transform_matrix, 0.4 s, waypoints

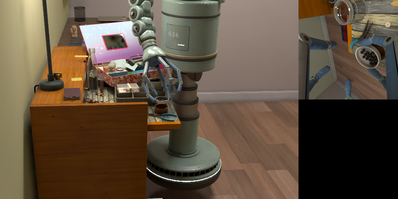R 597 200 86, 37 59 -72, -92 32 -22, 89, tips 0 -50 191, 50 -16 191, 31 42 192, -29 40 191, -48 -15 191. Camera 1848 879 641, -79 -48 -38, -52 85 2
matrix: -0.098 -0.923 0.372 0.597 -0.743 0.316 0.590 0.200 -0.662 -0.219 -0.717 0.086; gripper: 0.089; thumb: 0.000 -0.050 0.191; index: 0.050 -0.016 0.191; middle: 0.031 0.042 0.192; ring: -0.029 0.040 0.191; little: -0.048 -0.015 0.191

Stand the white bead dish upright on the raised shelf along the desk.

matrix: -0.099 -0.924 0.368 0.596 -0.742 0.315 0.591 0.200 -0.663 -0.215 -0.717 0.092; gripper: 0.074; index: 0.043 -0.014 0.191; middle: 0.027 0.036 0.191; ring: -0.030 0.040 0.191; little: -0.048 -0.016 0.191
